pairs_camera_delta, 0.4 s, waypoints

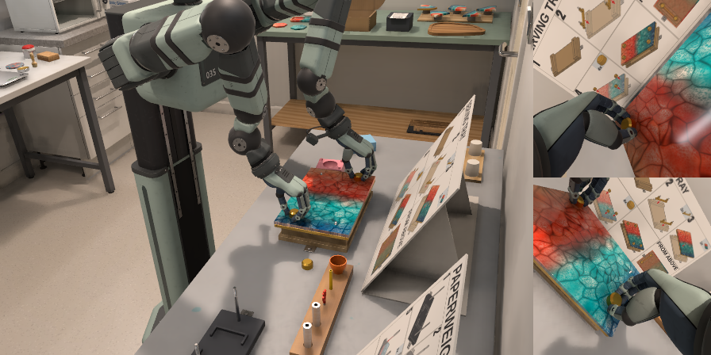R 59 77 1138, 6 86 50, 93 13 -34, 15, tips 13 26 104, 17 56 105, 3 51 104, -10 49 102. L 226 -6 1259, 7 86 51, -93 -13 35, 16, tips 13 -25 104, 17 -53 106, 3 -54 106, -10 -46 102. Base. Camera 700, -7 -87 -49

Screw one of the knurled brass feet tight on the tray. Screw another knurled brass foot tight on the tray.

R: position x=+2 y=-2 z=+1 rotation rx=+0.8 ry=+22.1 rz=+12.2 grip=-15 thumb thumb_x=+4 thumb_y=+18 thumb_z=-7 index index_x=+0 index_y=-12 index_z=-3 middle middle_x=+1 middle_y=-4 middle_z=-1 ring ring_x=+0 ring_y=-1 ring_z=+0 | L: position x=-3 y=-1 z=+3 rotation rx=+1.3 ry=+21.8 rz=+13.8 grip=-15 thumb thumb_x=-1 thumb_y=-17 thumb_z=-6 index index_x=-1 index_y=+16 index_z=-6 middle middle_x=+1 middle_y=+11 middle_z=-4 ring ring_x=+0 ring_y=+0 ring_z=+0 | base forward=+0 left=+0 turn_left=+0.0
